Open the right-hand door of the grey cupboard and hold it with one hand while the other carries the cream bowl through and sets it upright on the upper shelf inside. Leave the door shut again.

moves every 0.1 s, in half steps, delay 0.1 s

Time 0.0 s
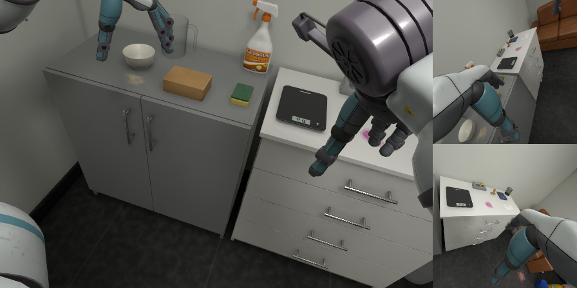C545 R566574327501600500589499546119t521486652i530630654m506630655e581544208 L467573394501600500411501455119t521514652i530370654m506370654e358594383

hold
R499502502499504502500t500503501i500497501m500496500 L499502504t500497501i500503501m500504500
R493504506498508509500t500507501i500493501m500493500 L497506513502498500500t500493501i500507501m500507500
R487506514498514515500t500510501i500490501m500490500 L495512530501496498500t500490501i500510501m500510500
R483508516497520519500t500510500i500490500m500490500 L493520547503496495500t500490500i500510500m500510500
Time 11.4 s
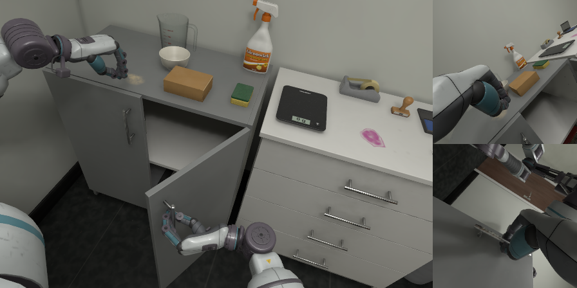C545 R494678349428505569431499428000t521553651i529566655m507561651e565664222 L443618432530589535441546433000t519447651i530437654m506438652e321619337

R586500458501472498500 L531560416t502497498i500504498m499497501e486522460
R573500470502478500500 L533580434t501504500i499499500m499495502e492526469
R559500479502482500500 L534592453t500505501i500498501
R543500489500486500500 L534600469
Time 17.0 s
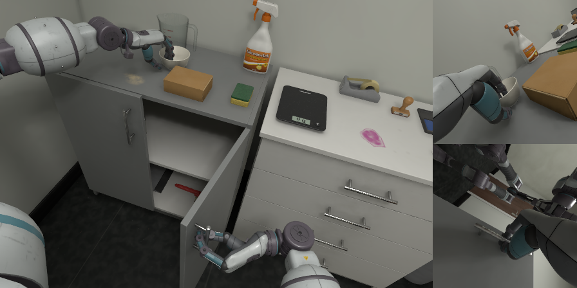C545 R512678339416506554446500416000t522555651i532565655m506561652e569657224 L468636495533589531436545438030t521467653i530416655m505417655e354598380

hold
Lt500501500i500502500m500501500
Lt500497500i500505500m500504500
Lt500496500i500506500m500505500
Li500506500m500505500
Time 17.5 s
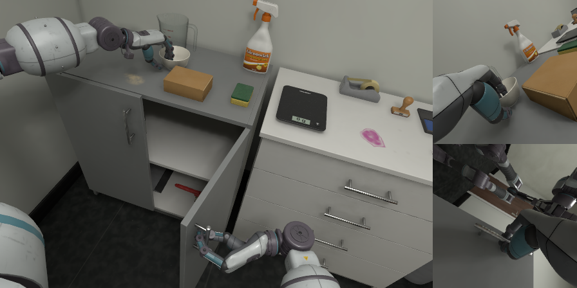C545 R512678339416505554446500416000t522555651i532565655m506561652e569657224 L468636495533589532436545438024t521465653i530421655m505420655e354598380

Lt500496501i500507500m500505500
Li500507500m500505500
Lt500496500i500507500m500505500
Lt500494500i500507500m500505500
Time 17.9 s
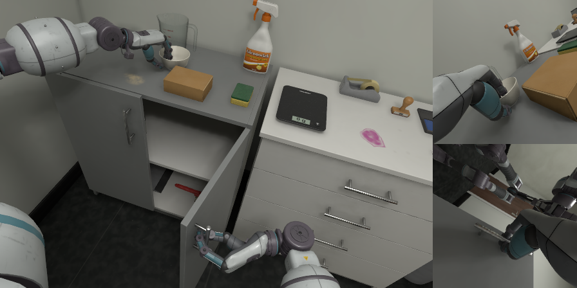C545 R512678339416505554446500416000t522555651i532565655m506561652e569657224 L468636495533589532436545438013t521461654i529429655m505427655e354598380

Lt500494500i500507500m500505500
Lt500494500i500505499m500506500
Lt500494500m500506500
Lt501492498i500507498m500502499
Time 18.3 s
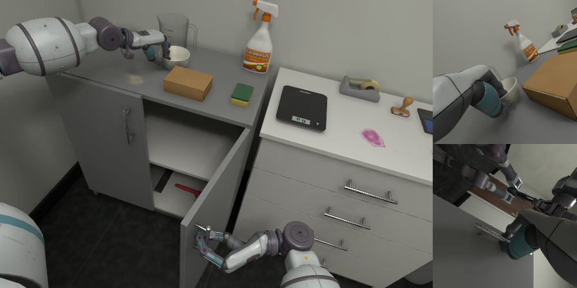C545 R512678339416505554446500416000t522555651i532565655m506561652e569657224 L468636495533589532436545438001t521456654i530435655m505433655e354598380

Lt502480493i499515495m501505497
L500502502t503470487i499523490m501508495
Lt504468485i499523489m501510494
Lt505466485i499524489m501511494
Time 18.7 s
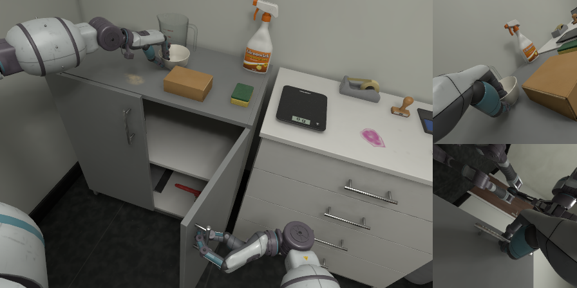C545 R512678339416505554446500416000t522555651i532565655m506561652e569657224 L468636495533589531436545438000t521454653i529437655m506433654e354598380

hold
L499500502m500511495
hold
hold
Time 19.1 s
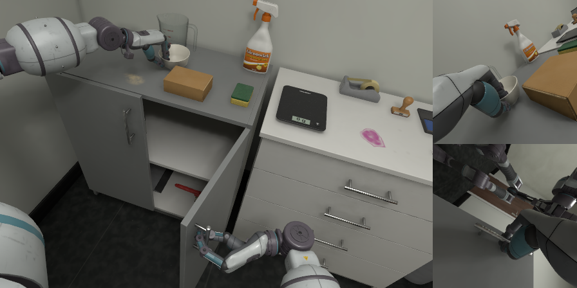C545 R512678339416505554446500416000t522555651i532565655m506561652e569657224 L468636495533589531436545438000t521454653i531438655m506434654e354598380

hold
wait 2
L500498500
L500494498
L500482498
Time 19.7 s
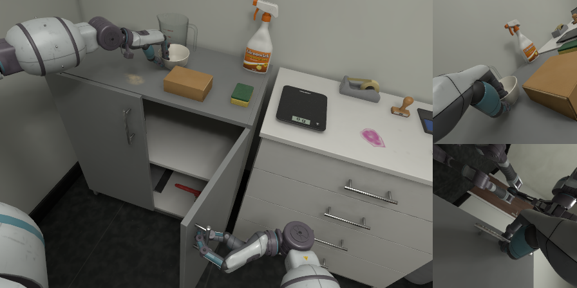C545 R512678339416505554446500416000t522555651i532565655m506561652e569657224 L468636495533589531436545438000t521454653i531438655m505434654e354598380

L497472497
L494458493
L492446492e490496494
L494442491e490496494
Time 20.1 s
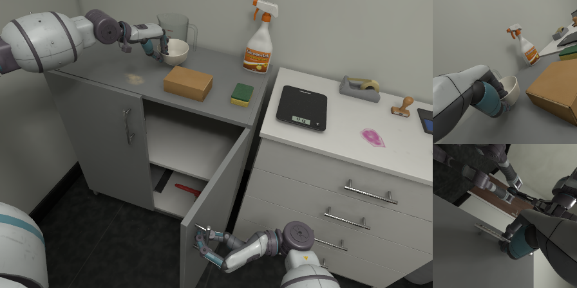C545 R512678339416505554446500416000t522555651i532565655m506561652e569657224 L466627494533589532436545438000t521454653i531438655m505434654e353598379

L494446491e493498496
L496460493e495502497
L497472497e498500500
L500486498e500500502
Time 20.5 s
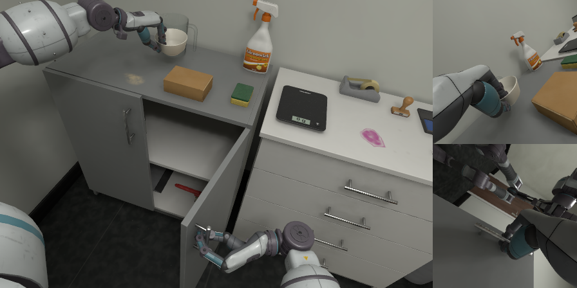C545 R512678339416505554446500416000t522555651i532565655m506561652e569657224 L465618492533589531436545438000t521454653i531438655m505434654e352598379

L500494500e500500502
Le500500500
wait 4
L500502502
hold
hold
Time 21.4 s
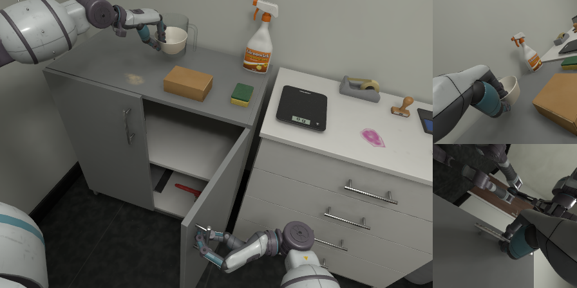C545 R512678339416505554446500416000t522555651i532565655m506561652e569657224 L465617492533589531436545438000t521454653i531438655m505434654e352598379

L502500500
L501500494
L499500486
L493500473
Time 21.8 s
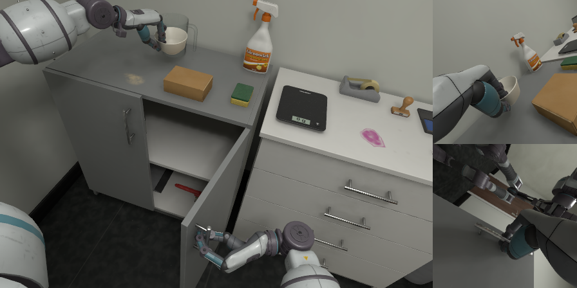C545 R512678339416505554446500416000t522555651i532565655m506561652e569657224 L465617491533589531436545438000t521454653i531438655m505434654e351598378

L492498459
L490498441
L488498427500498500500e455502458
L482498412e446502449
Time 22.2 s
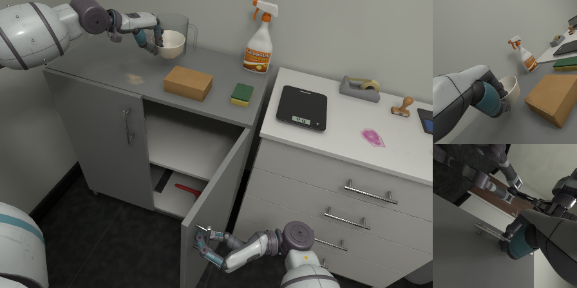C545 R512678339416505554446500416000t522555651i532565655m506561652e569657224 L463617479532589532436546438000t521454653i531438655m505434654e344600372

L481498400498498499500e442508442
L482498393498498499500e446514441
L481500389498498500500e450514440
L480498387498498500500e452516438
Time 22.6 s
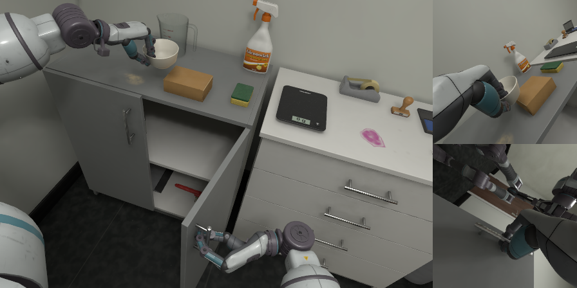C545 R512678339416505554446500416000t522555651i532565655m506561652e569657224 L459617457532589533438546437000t521454653i531438655m505434654e333602359

L480498387498498500500e453516435
L482502387498498500500e455516435
L485512388498498500500e461518435
L488528394e463522435
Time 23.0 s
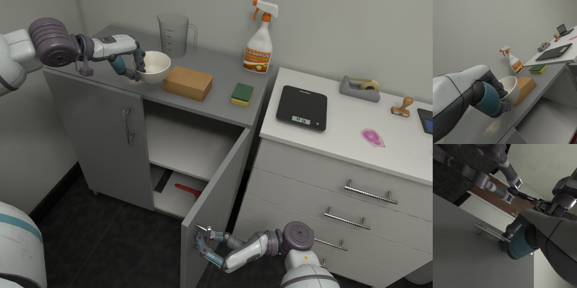C545 R512678339416505554446500416000t522555651i532565655m506561652e569657224 L455617437531589534439546435000t521454653i531438655m505434654e325605349

L494550401498498500500e469526440
Ri496477490e500498502 L503572419e480532451
Re499498504 L511592437498498500500e489538466
L520604462e498544482
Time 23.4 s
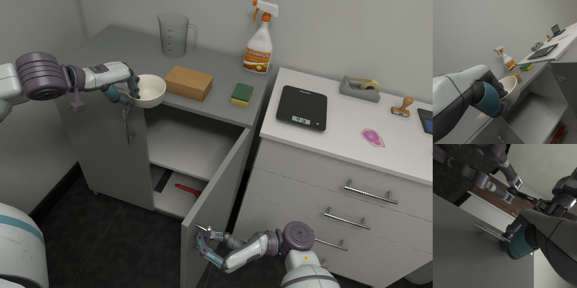C545 R512678339416506554446500416000t521555651i531565655m506561652e569657224 L455631417530589535440546434000t521454653i531438655m505434654e319613335

Rt504525488i497476489 L523610478e509548496
L524612490498500500500t506465485e513554501
L525612494e517562502
L526612496500498500500e521562503
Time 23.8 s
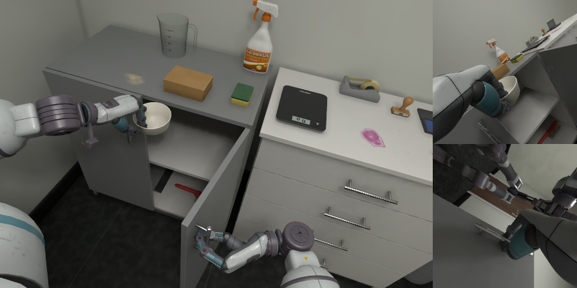C545 R512678339416506554446500416000t521555651i531565655m506561652e569658224 L460654414530589534441545433000t522454653i531438655m505434654e321625334

L526610496
L526610496
L526610498
L528610505498498499500e533570500
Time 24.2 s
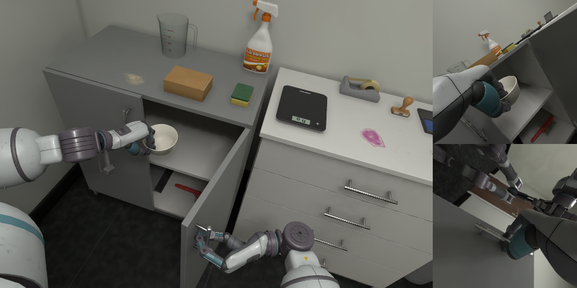C545 R512678339416506554446500416000t521555651i531565655m506561652e569657224 L466677413529589535441546433000t522454653i531438655m505434654e327640334

L531608515e539566507
L533604527496500501500e543560516
L536598538496500501500e549554525
L539588556496498501500e554542542
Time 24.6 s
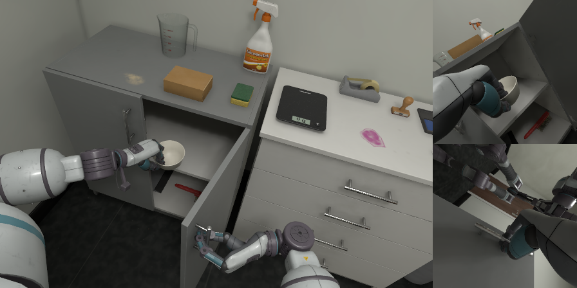C545 R512678339416506554446500416000t521555651i531565655m506561652e569657224 L473699418529590533442544431000t522454653i531438655m505434654e336653337

L538578571497498503500e557530554
L537560582495498503500e556512567
L534544586494498501500
L529532585494498501500
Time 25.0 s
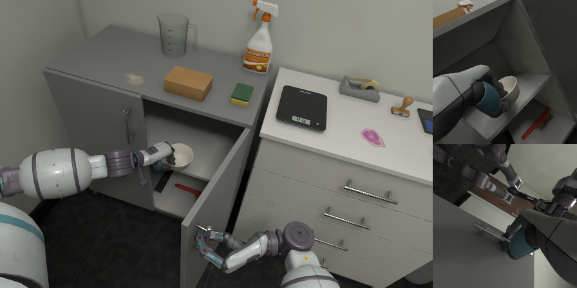C545 R512678339416505554446500416000t521555651i531565655m506561652e569658224 L481713434527591530442541429000t522454653i531438655m505434654e347657349

L527524584494500501500
L525518578494500501500
L524516572496498501500
L522518565496498501500
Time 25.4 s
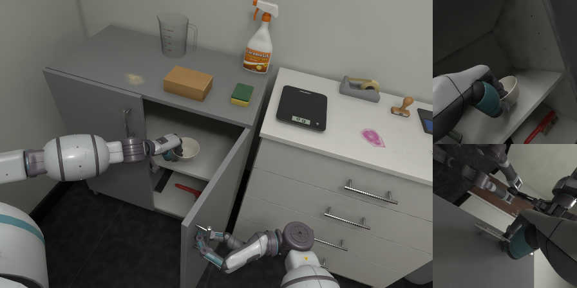C545 R512678339416506554446500416000t521555651i531565655m506561652e569658224 L486718450526593527442537427000t522454653i531438655m505434654e357653363

L518520557
L513526544498500500500
L510534531
L506536517
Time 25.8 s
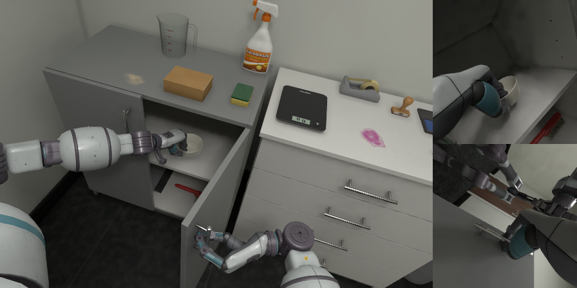C545 R512678339416506554446500416000t521555651i531565655m506561652e569658224 L489723460525594525442535426000t522454653i531438655m505434654e365652369

L504534507500498500500
L501528504e510512498
L500522502500500500500e508506500
L500514500
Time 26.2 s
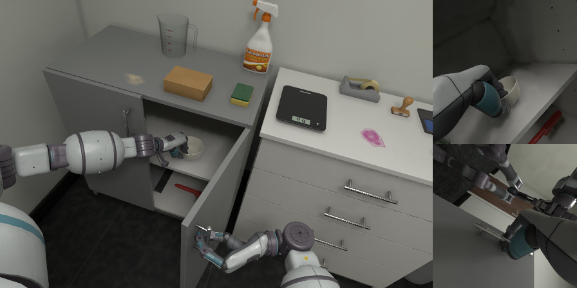C545 R512678339416505554446500416000t521555651i531565655m506561652e569657224 L490729461525594525443535426000t522454653i531438655m505434654e368655369

L500510498
hold
hold
Lt504473489i498517492m501508496
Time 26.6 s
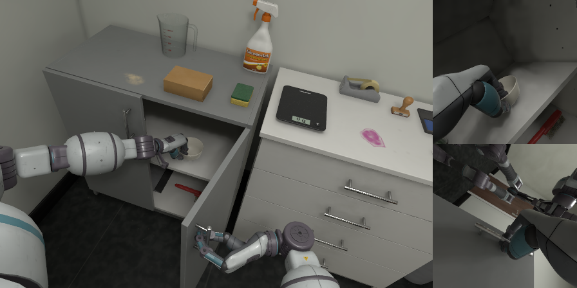C545 R512678339416505554446500416000t521555651i531565655m506561652e569657224 L490730461525594525442535426000t522454653i531438655m505434654e368656368

Lt501491497i499506498m500503499
Lt499500500i499500500m500499500
Lt499500500i499499500
Li500499500m500499500
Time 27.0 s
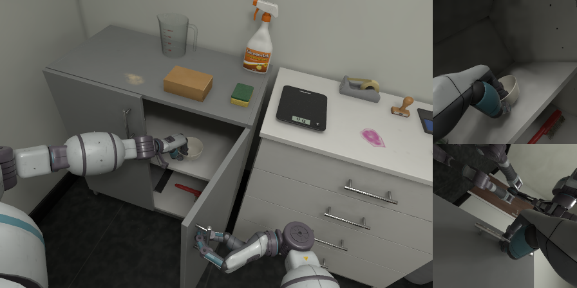C545 R512678339416505554446500416000t521555651i531565655m506561652e569657224 L490730461525594525442535426002t522457654i531437655m505433654e368656368

Lt500500499i500498500m500499499
Lt500501499i500492502m500497500
Lt500504499i500489500m500493500
Lt500507499i501479499m500490500
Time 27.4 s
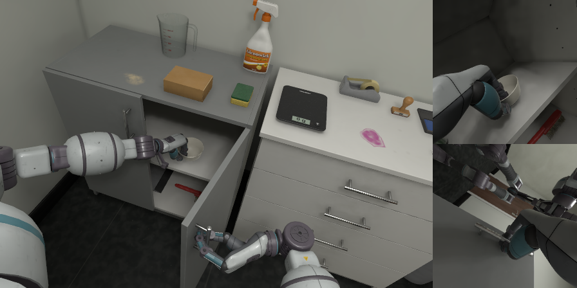C545 R512678339416505554446500416000t521555651i531565655m506561652e569657224 L490730461525594525442535426008t522459653i531434656m505429654e368656368

Lt500509500i499488497m500489500
Lt500508500i499488499m500491500
Lt500504500i499495501
Lt500501500
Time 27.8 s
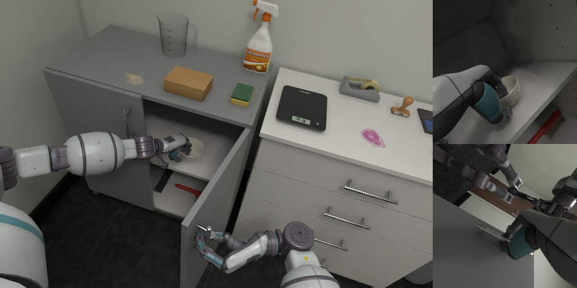C545 R512678339416505554446500416000t521555651i531565655m506561652e569657224 L490730461525594525442535426031t522469653i530418654m505417654e368656368

Lt500499500
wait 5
L500496500
L500488498
L499472494
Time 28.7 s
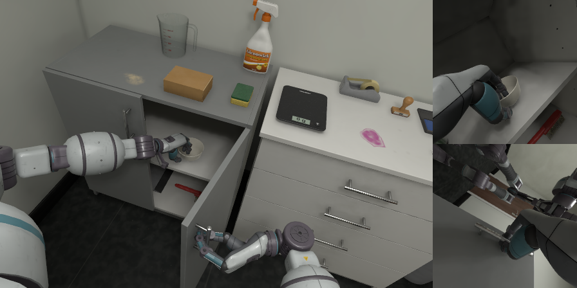C545 R512678339416505554446500416000t521555651i531565655m506561652e569657224 L490729460525594525442535426031t522468653i530417655m505417654e367655369

L495458487
L483446480
L467446467502500500500
L444458450504498499500
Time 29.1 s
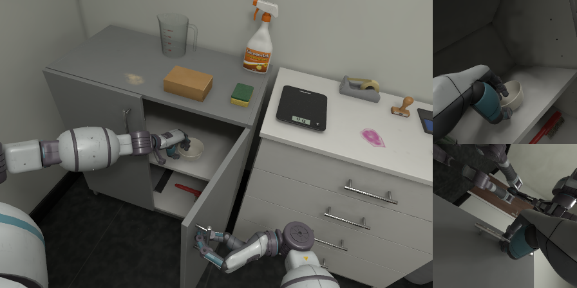C545 R512678339416505554446500416000t521555651i531565655m506561652e569657224 L486719456525593526442536426031t522468653i530417655m505416654e360649367

L425474438504498499500
L413482433504498499500
L411482431506498499500
L409484432506498499500
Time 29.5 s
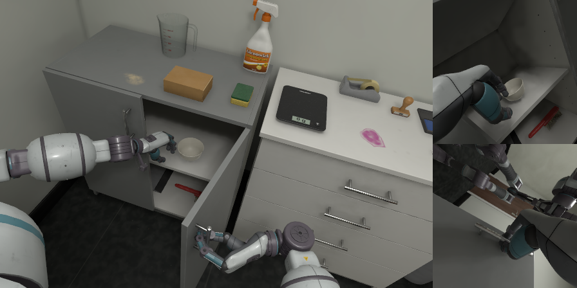C545 R512678339416505554446500416000t521555651i531565655m506561652e569657224 L472714444525592529444538427030t522468653i530417655m505416654e348650355

L408488434506500499500e424490399
L404494437506500499500e427478403
L399500442506500499500e432474401
L397506449503502497500e439470404
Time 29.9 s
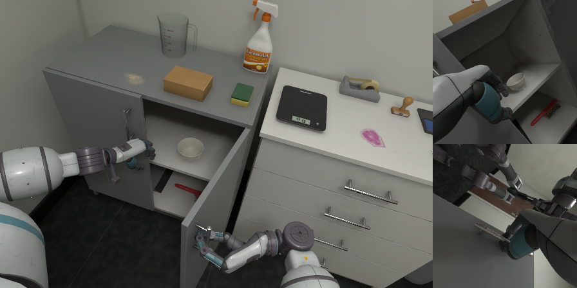C545 R512678339416505554446500416000t521555651i531565655m506561652e569658224 L450711430526590534444543429030t522468653i530417655m505416654e328647329

L399512457501504498500
L407516465501504498500
L417518473502504500500
L433516479
